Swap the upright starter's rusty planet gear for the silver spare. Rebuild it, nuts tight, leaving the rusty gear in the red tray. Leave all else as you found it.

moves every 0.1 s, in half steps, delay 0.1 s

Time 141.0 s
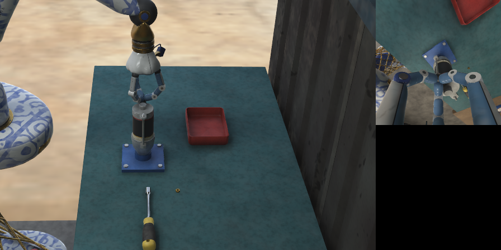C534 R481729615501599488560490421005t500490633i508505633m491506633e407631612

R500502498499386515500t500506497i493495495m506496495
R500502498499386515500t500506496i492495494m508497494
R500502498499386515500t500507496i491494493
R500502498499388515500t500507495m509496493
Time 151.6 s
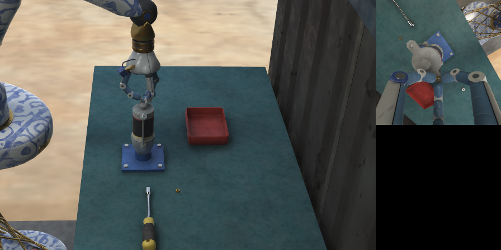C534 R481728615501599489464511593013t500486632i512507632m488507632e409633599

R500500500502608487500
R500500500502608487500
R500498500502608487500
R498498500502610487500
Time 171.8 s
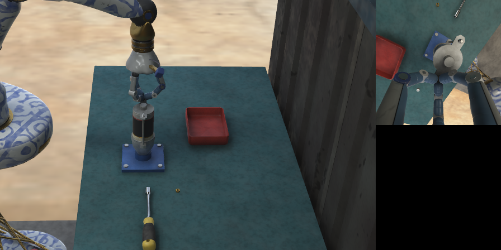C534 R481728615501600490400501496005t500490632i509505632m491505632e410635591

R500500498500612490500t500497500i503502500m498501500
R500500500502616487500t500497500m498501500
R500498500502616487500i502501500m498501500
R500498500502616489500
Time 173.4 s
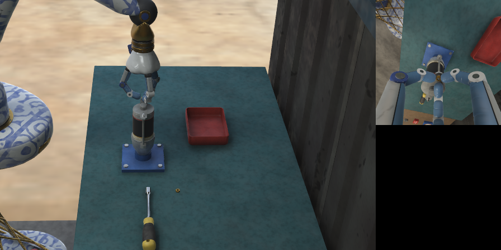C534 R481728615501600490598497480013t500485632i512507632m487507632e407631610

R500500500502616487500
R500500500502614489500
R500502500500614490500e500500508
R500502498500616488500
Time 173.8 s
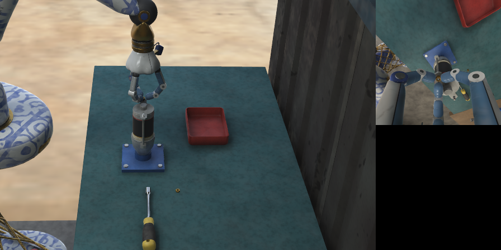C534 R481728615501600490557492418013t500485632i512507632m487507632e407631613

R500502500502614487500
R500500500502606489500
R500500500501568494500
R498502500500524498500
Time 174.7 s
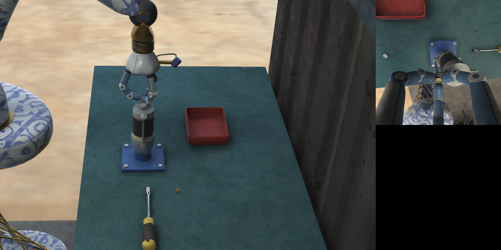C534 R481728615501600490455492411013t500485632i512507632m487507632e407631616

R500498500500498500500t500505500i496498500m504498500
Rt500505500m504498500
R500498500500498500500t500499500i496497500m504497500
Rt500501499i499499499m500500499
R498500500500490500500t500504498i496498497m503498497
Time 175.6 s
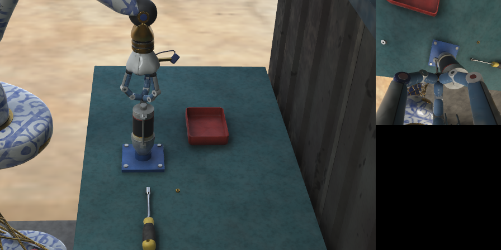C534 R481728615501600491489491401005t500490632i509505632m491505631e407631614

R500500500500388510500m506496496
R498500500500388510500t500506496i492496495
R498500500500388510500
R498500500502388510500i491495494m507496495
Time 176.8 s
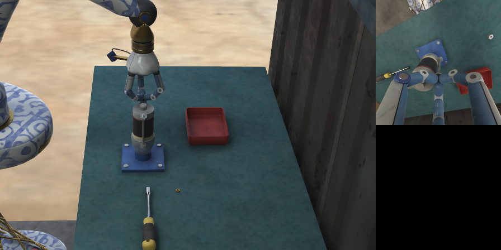C534 R481728615501600494565504576005t500490632i509505632m491506632e408631604

R500502498502388508500
R498502498502386508500
R498502498499386506500
R500502498499388506500
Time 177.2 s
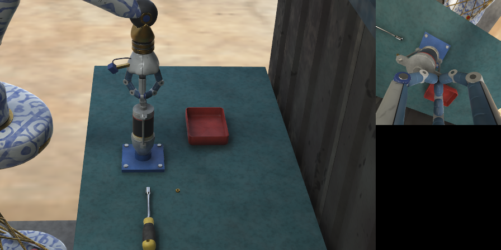C534 R481728615500600495486505599005t500490632i509505632m491506632e408633598

R500502500499388506500
R500502498499388506500
R500500498499390506500
R500500498499396506500
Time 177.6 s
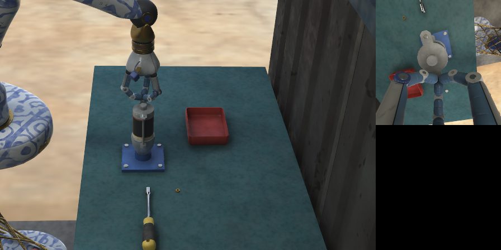C534 R481728615500600495417503555005t500490632i509505632m491506632e409634593

R500496500501414504500
R500492500500438502500
R500484498500466502500
R500480500
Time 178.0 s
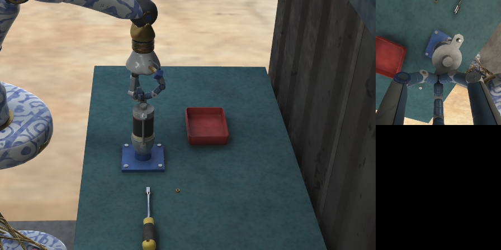C534 R481727615500600495400500499005t500490632i509505632m491506632e410636589

R500486500t500505496i493496494m506496496
Rt500504497i494497495m504496497
hold
hold
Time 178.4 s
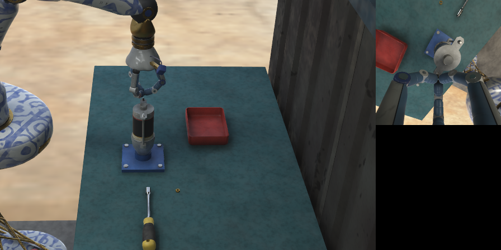C534 R481724615500600495401500489005t500490632i509505632m491505632e409635589

R499486504500502500500i494497496
R500474512500508498500
R504476542500530498500
R508486572502554498500
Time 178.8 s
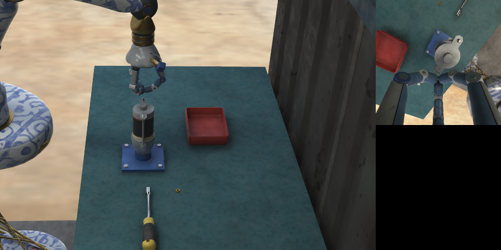C534 R481721616501600495400500492005t500490632i508505632m491505632e408635590

R511504590504570497500
R509522590504578497500t500505496i493496495m506496496
R507548578504582497500t500506496i492496494m507495495
R506570564504582497500
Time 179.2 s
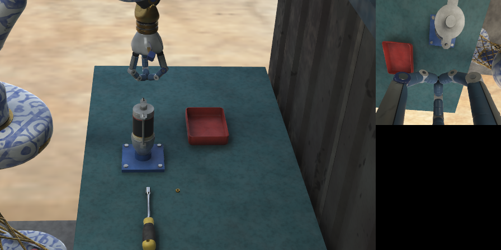C534 R483722633500600496408501539005t500490632i508505632m491505632e414636599

R505584546504578497500
R504592532504574497500
R502596520504572497500
R500596512504570497500
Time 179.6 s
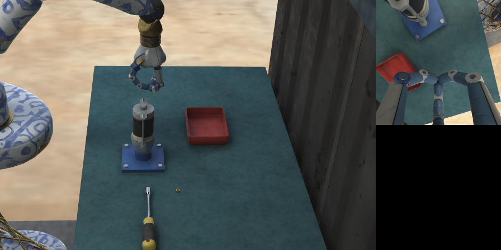C534 R484740644499600498446501584005t500490632i508505632m491505632e422641606

R501598506504560497500
R501594504502542498500
R500588500502524500500
R500574498
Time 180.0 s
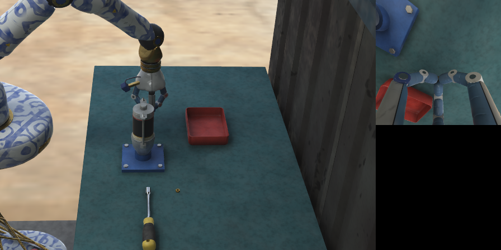C534 R484761647500600500486500599005t500490633i508505632m491505632e430648611

R500548498
R498526500
R500512500
hold
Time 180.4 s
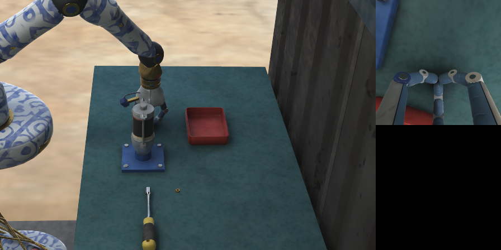C534 R484772647499600500490500600005t500490633i508505632m491505632e435653612

hold
Rt500505496i494497495m506496496
Rt500502499i498499499m502499499
Rt500499500i501500500m499500500
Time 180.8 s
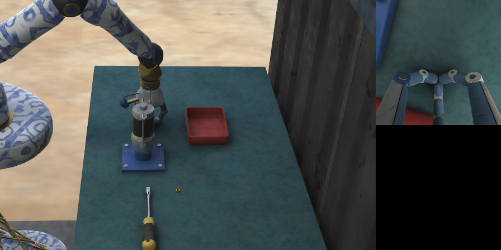C534 R484773647500600500490500600005t500490632i508505632m491505632e436654612

R500496500t500498500i501501500m499501500
R500486500t500497500i502501500m498501500
R500468498t500495500i504503500m496502500
R500440498t500491500i509505500m492505500
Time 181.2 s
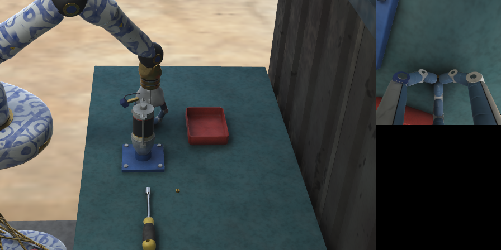C534 R484772647500600500490500600007t500488632i509506632m490506632e435653612

R500416500500498500500
R498402498498490500500
R499400494498484500500m498501501
R500400488500482502500
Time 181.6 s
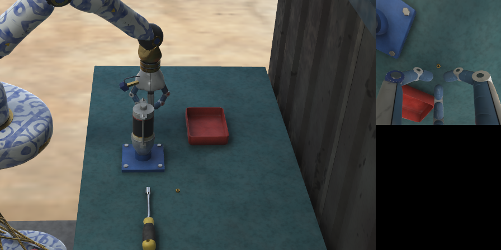C534 R484755646500600500487500599025t500479632i517510632m483510632e428645610

R498400480500480502500
R497402472500478500500
R497406462500478500500
R497422440498476502500
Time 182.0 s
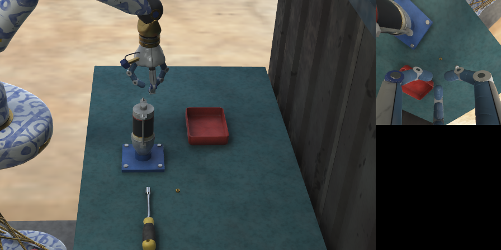C534 R484734642501600500473500596026t500479632i518511632m482511633e418637606

R497442421498474502500
R496466405500476502500
R493484400500478502500
R493496400498478500500
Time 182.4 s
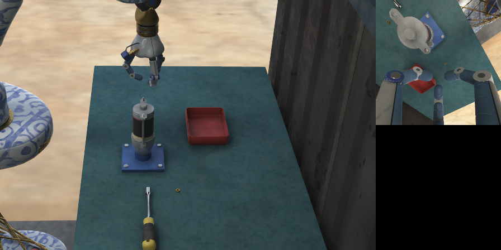C534 R483721629500600500458500591026t500479632i518511632m482511633e409633600

R495500407498480500500
R497504431500486500500
R498508460500492500500
R499506482
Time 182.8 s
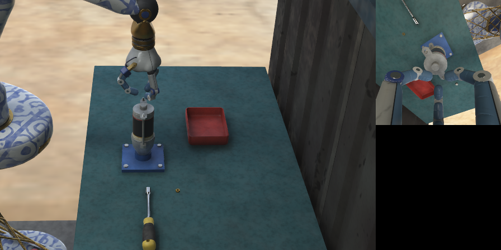C534 R482720607500600501443500582026t500479632i518511632m482511633e405632594

hold
hold
hold
R502510502
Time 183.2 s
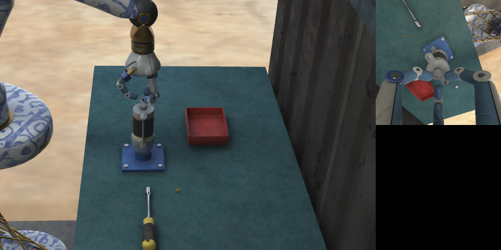C534 R482721605500600500442500582026t500479632i518511632m482511633e405632593

R502522502
R502528500e512510488
R500528500
R500524500
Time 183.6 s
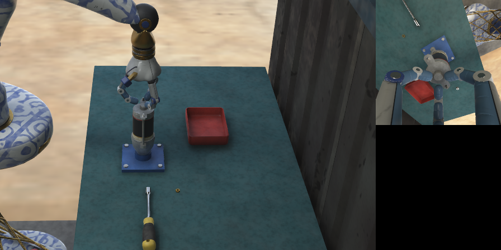C534 R482726605500600500442500582026t500479632i518511632m482511633e407633592

R500516500
R500508500
hold
hold
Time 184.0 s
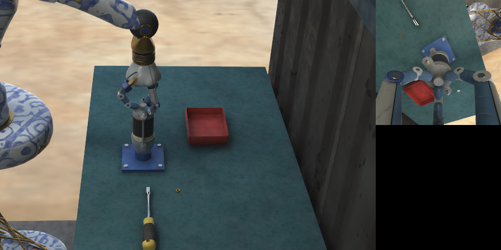C534 R482729605500600500442500582026t500479632i518511632m482511633e408634591

R500500500
Rt500504500i498499500m503498499
Rt500506500i496498500m505497499
Rm504497500
Rt500504500i496498500m504498500
Rt500499500i499499500m500500501
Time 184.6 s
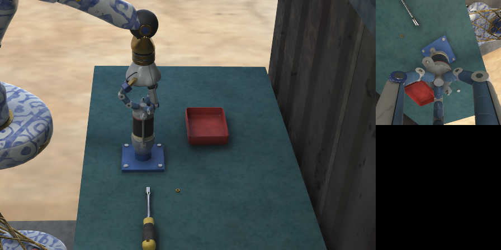C534 R483729605500600500442500582018t500484633i516509632m486508632e408634591

Rt500503497i494496496m506497496
Rt500508494i488493491m512493490
Rt500513492i484491487m517490486
Rt500511493m515491488
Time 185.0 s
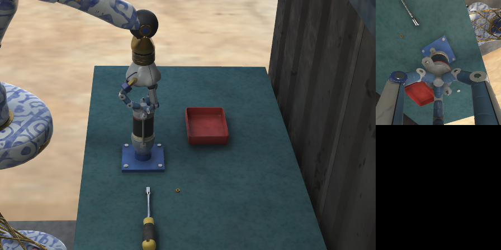C534 R482729605500600500442500582015t500485632i514508631m487507632e408634591

Ri485492489
Ri485491489
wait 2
R500490500
R500478500
R500462500
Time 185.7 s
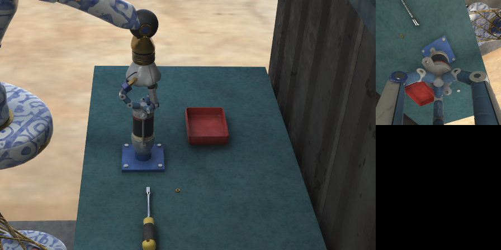C534 R483728605500600500442500582014t500485632i514508631m487507631e408634591

R497450505
R482450532
R463460562
R452476578
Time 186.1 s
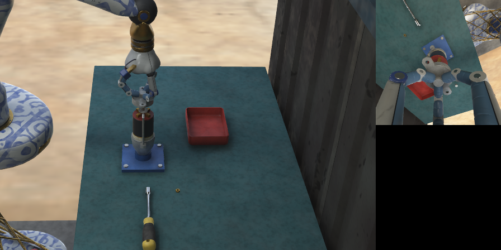C534 R482720606500600500442500582014t500485632i513508631m487507631e404631594

R449494583
R451512583500500502500
R452530580
R460552567
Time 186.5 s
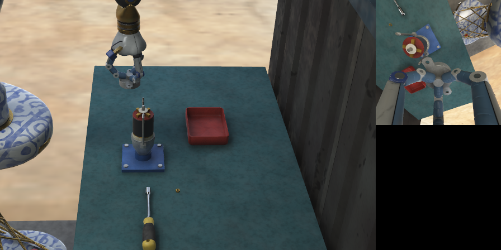C534 R470717625501600500442501582014t500485632i513508631m487507631e396627603

R469572553
R479586537
R483592528
R488594521
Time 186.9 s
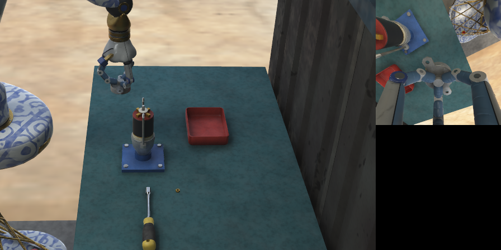C534 R463732637500600499442500582014t500485632i513508631m487507631e400628604

R492596514
R495596507
R497594505
R498582502
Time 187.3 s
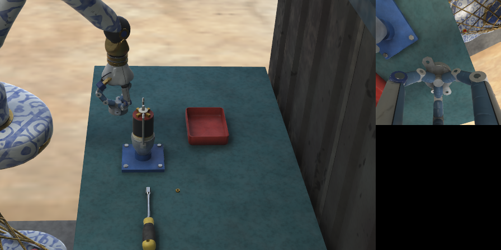C534 R461753641499600500442500582014t500485632i513508631m487507632e413635604

R500564498
R502540498
R502522498
R500508500
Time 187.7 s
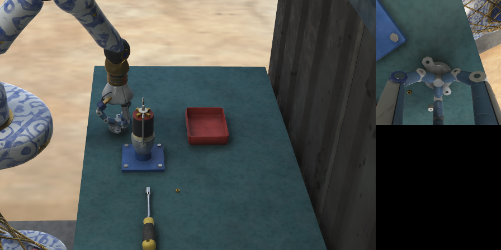C534 R460768641499600500442500582014t500485632i513508631m487507632e423641606

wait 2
Rt500508494i489493492m512493491
Rt500503498i496497497m504497497
Rt500499500i500500501m499500500
R500498500t500499500i501501500m499501500
R500484500t500498500i502501500m498501500
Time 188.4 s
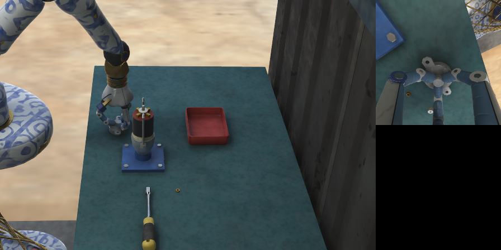C534 R460769641500600500442500582015t500484632i514508631m487507632e423641607

R500468500t500498500i502501500m498501500
R500460498t500494501i505503500m495503500
R500462498t500493500i506503500m494504500
R500478500i505503501m495504501
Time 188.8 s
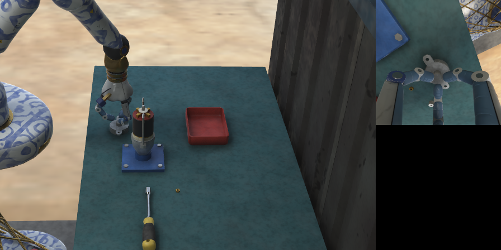C534 R460763641500600500442500582022t500481632i517510632m484509632e419639605

Rt500497500
hold
hold
Rm499500500
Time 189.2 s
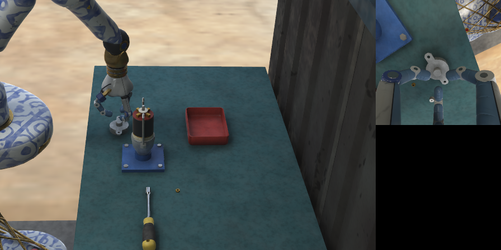C534 R460760641500600500442500582034t500475632i521512633m479512633e418637605

Rt500494506i506503506m494503506
Rt500477514i521512514m479512514
Rt500459515i534519515m466519515
Rt500456508i538522508m462522508
hold
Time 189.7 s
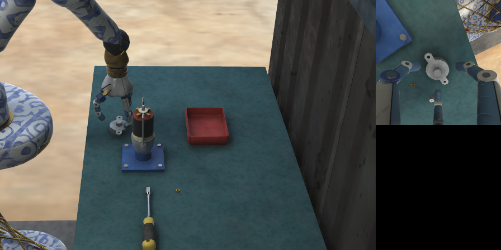C534 R460760641500600500442500582095t500443649i548527648m452527648e418637605

Rt500483497i517510497m483510497
Rt500492498
hold
R500498500t500503500i499499499m501499499
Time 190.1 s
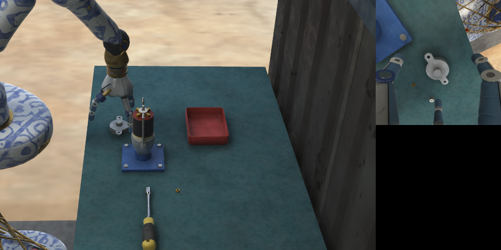C534 R460760641500600500442500582142t500419647i570540647m430540647e418637605

R500484500t500515500i493496500m507496500
R500468498i489494500m511494500
R503442495t500510499i489494500m511494500
R506418491t500505500i490494500m510494500
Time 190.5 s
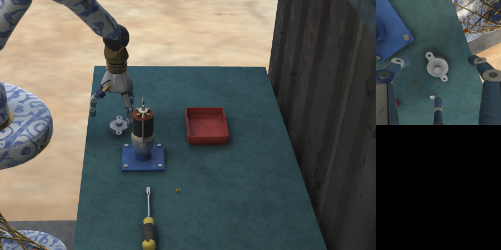C534 R460755640500600500442500582123t500432647i561535647m439535647e415636605

R507404484t500504500i490494500m510494500
R510400480t500504500i490494500m510494500
R515402473t500505500i490494500m510494500
R520406466t500507500i490494500m510494500
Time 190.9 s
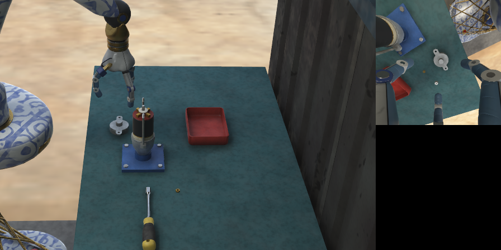C534 R463735637501600500442500582101t500438647i549528647m451528647e403629604

R529420452t500508500i496498500m504498500
R539436436t500509500i496498500m504498500
R548460422t500509500i496498500m504498500
R551480413t500509500
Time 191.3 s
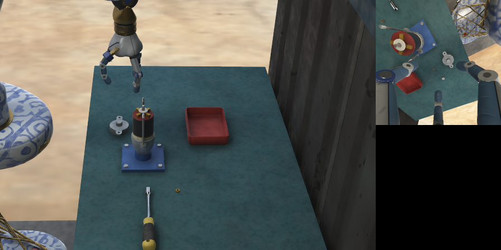C534 R469720627500600500442500582085t500446647i543524647m457524647e396627603

R553496413t500503500i491495499m509495499
R549504417t500501500i499500500m501500500
R535514440t500501500
R519520470
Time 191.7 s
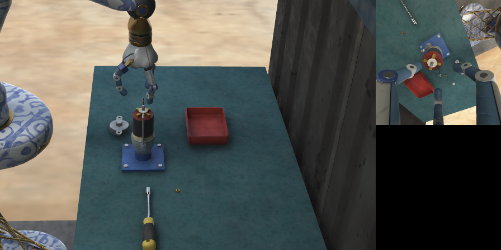C534 R481718608499600501442499582072t500453647i537521646m463521646e403631595

R506514491
Rt500501500i501500500m499500500
hold
R500500500
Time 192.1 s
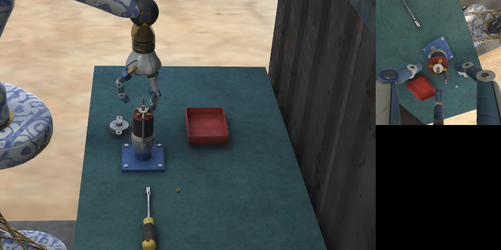C534 R482721605500600500442500582074t500455647i539523647m461522647e406633593

R500502500
R500514498
R500528498
R500546500
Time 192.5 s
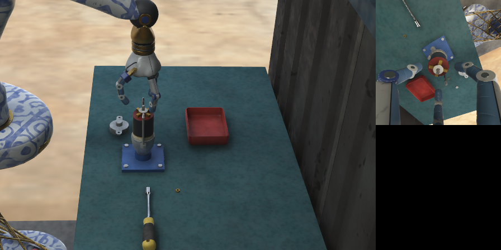C534 R482723605500600500442500582074t500455647i539522647m461522647e406633592

R500560500
R500568500
R500568498
R500564500
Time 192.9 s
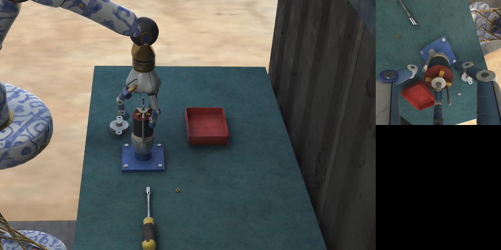C534 R482736605499600500442500582074t500455647i539522647m461522647e410636590

R500556500
R500544500
R500528500
R498512500
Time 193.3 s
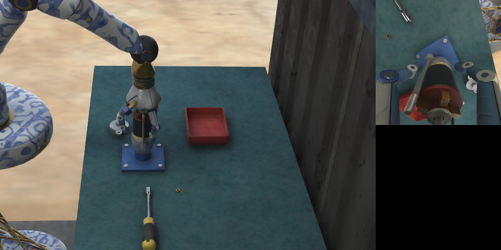C534 R482747605500600500442500582074t500455647i539522647m461522647e416640589

hold
hold
hold
R500500500t500505500i496498500m504498500
Rt500511500i491495500m509495500
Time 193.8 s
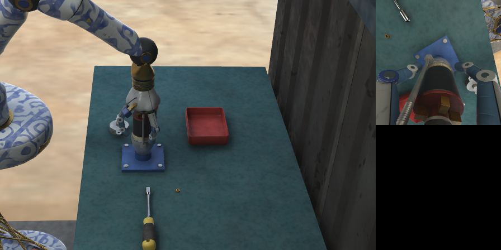C534 R482748605500600500442500582074t500455647i539522647m461522647e416640588

Rt500508500i493496500m507496500
Rt500507498i491495498m509495498
Rt500505498i493496498m507496498
Rt500506498i492496498m507496498
Rt500506499i493496499m507496499
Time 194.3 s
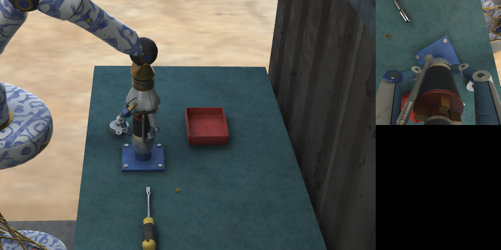C534 R482748605500600500442500582055t500465646i531518646m469518646e416640588

Rt500507499i492495498m508495498
Rt500507499i491495498m509495498
Rt500509498i490494497m511494497
Rt500510497i489493497m512493496
R500500500t500511497i488493497m513492496
R500494500t500511497i486492496m514491495
R500488500t500512497i485492496m515491495
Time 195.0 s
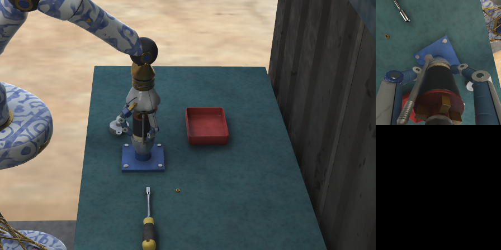C534 R482748605500600500442500582053t500466646i530517646m470517646e416640588

R500484500t500513496i484491494m517490494
R500484500t500514496i483490494m518490494
Rt500514495i482489493m519490493
R500488500t500515495i481489493m520489493
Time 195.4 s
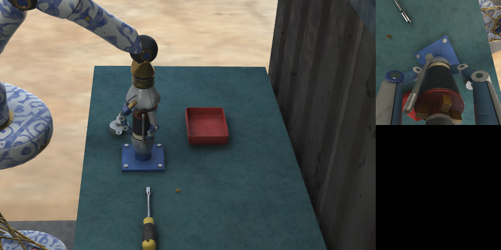C534 R482747605500600500442500582052t500466646i530517646m470517646e415639589

Rt500516495i480489492m520489492
Rt500515495i481489493m519489493
Rt500514495i482490493m518490493
R500494500t500513496i483490494m517491494
R500488500i484490494
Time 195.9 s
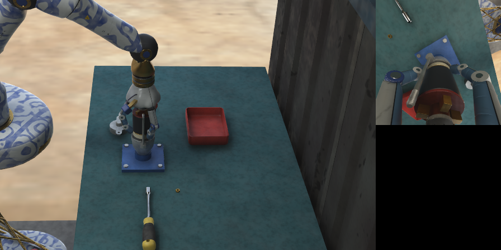C534 R482746605500600500442500582052t500467646i530517646m470517646e415639589

R498480500
R498468500t500512496i484491494
R500454500m516491494
R500438500
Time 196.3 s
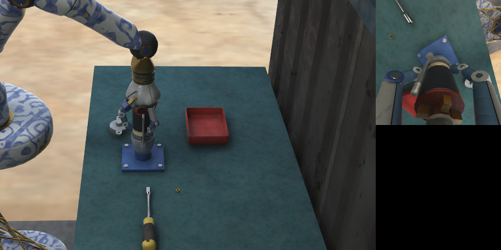C534 R482744605500600500442500582052t500467646i530517646m470517646e413638589

R498426500
R498420500
R499420496
R494432479
